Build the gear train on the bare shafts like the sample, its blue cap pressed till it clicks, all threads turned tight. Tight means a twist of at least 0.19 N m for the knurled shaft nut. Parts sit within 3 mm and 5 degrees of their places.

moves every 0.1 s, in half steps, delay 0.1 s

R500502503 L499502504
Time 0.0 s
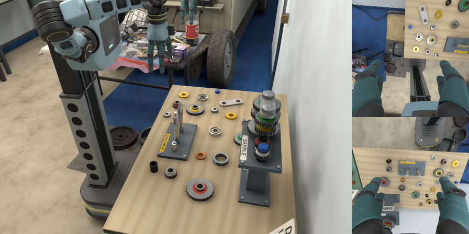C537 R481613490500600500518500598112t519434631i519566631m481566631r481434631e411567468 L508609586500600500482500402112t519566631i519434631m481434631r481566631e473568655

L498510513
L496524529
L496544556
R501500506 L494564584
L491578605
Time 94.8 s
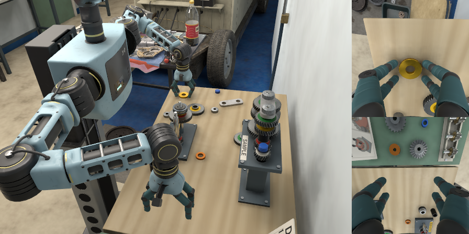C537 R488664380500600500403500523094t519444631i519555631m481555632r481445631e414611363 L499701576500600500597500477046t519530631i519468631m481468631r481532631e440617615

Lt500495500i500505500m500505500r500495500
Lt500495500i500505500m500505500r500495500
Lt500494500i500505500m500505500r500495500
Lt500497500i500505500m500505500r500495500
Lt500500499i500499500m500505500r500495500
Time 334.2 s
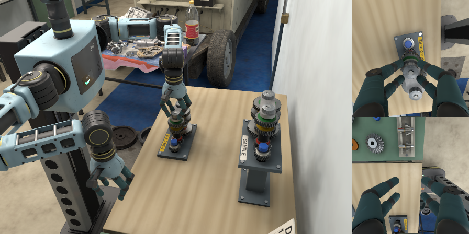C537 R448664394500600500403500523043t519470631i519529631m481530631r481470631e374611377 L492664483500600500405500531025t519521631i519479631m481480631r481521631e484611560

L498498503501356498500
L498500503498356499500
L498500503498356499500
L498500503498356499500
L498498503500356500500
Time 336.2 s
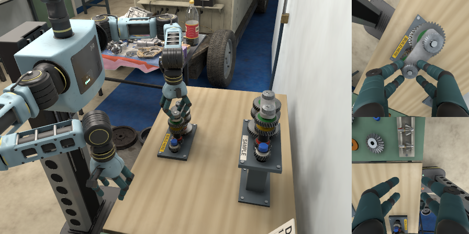C537 R448664394500600500403500523043t519470631i519529631m481530631r481470631e374611377 L492664483500600500589500546024t519520631i519480631m481480631r481520631e484610560

L498500503500380500500
L498500503500420500500
hold
hold
hold
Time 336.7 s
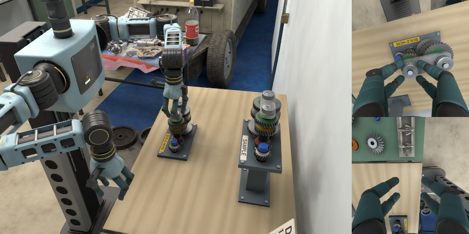C537 R448664394500600500403500523043t519470631i519529631m481530631r481470631e374611377 L492664483500600500544500590024t519520631i519480631m481480631r481520631e484611560

hold
L499500502500502500500t500496500i500505500m500505500r500495500
L499500502500506500500
Lt500496500i500505500m500505500r500495500
L498500503500514500500t500496500i500505500m500505500r500495500
L498498503498550499500t500496500i500503500m500505500r500495500
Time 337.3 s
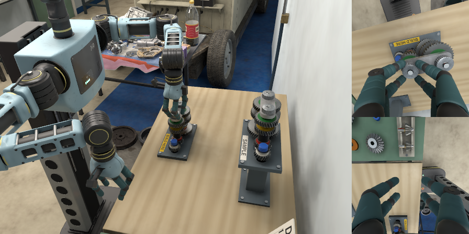C537 R448664394500600500403500523043t519470631i519529631m481530631r481470631e374611377 L492664483500600500545500589017t519517631i519483631m481484631r481516631e484611559

L499498504498592499500t500501500i500500499m500505500r500495500
L500498503500624500500t500499499i500502499m500501499r500498499
L499500502500640500500t500496498i500510496m500506497r500493496
L498500503500644500500t500491497i500517494m500511495r500488495
L498498503500646500500t500489496i500521491m500515493r500486493
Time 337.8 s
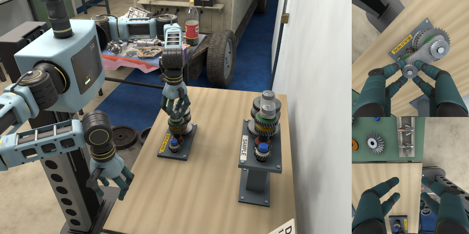C537 R448664394500600500403500523043t519470631i519529631m481530631r481470631e374611377 L492664483500600500586500550015t519515630i519483631m481488631r481512631e484611559

L499498504500648500500i500520492m500513494r500488495
L499498504500648500500
L499498504500648500500t499492497i500518492
L499498504498646499500i500517493
L501496506498646499500
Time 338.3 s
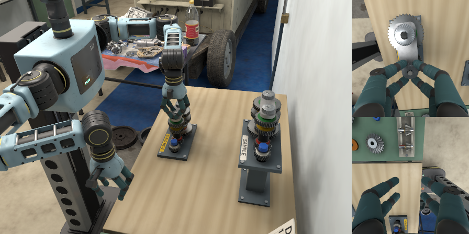C537 R448664394500600500403500523043t519470631i519529631m481530631r481470631e374611377 L491664483499600500589501454010t519512630i519486631m481490630r481510630e484611559

L502496504498646499500
L502496504500648500500i500518492
L502496504500648500500
L502496504500648500500
L502496504498646499500
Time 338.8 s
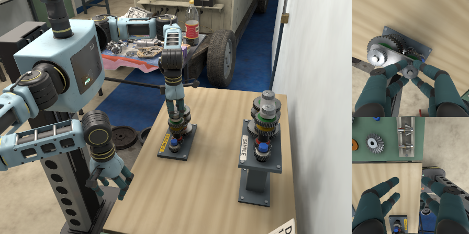C537 R448664394500600500403500523043t519470631i519529631m481530631r481470631e374611377 L491664483500600500509501400010t519512630i519486631m481490630r481510630e484611559

L503496502498646499500
L503496502498646499500
L502496501500648500500
L502496501500644500500
L502496501500620500500
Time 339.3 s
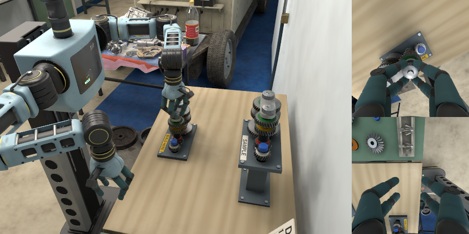C537 R448664395500600500403500523043t519470631i519529631m481530631r481470631e374611377 L491664483500600500421500438009t519513630i519487631m481490630r481510630e484611560

L502496501500592500500
L502496501500570500500
L500496500500560500500
L500496500498556499500
L500496500498554499500
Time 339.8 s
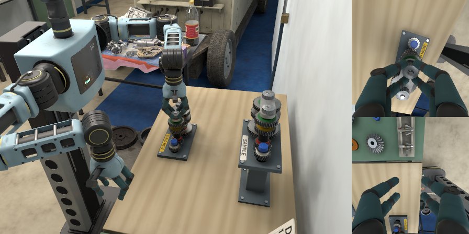C537 R448664394500600500403500523043t519470631i519529631m481530631r481470631e374611377 L491664483500600500400500500009t519513630i519487631m481491630r481510630e484611560

L500496500498554499500
L500496500500554500500
L500496500500554500500i500516493m500510496
L499496502500554500500
L499496502498554499500
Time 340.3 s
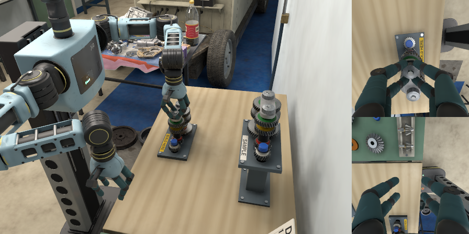C537 R448664394500600500403500523043t519470631i519529631m481530631r481470631e374611377 L491664483500600500407500537009t519513630i519487631m481491630r481510630e484611560

L499496502498554499500
L499496502498554499500
L499496502500556500500
L499496502500556500500
L499496502500554500500
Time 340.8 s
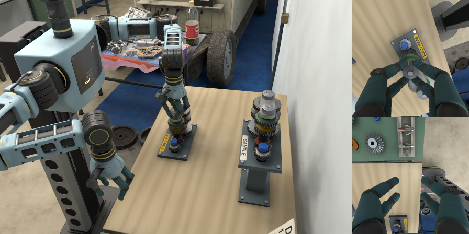C537 R448664394500600500403500523043t519470631i519529631m481530631r481470631e374611377 L492664483500600500424500565010t519513630i519487631m481491630r481510630e484611560

L499496502500554500500
L499496502500554500500i500516493m500511494r500487494
L499496502500556500500
L499496502500554500500
L499496502498540499500
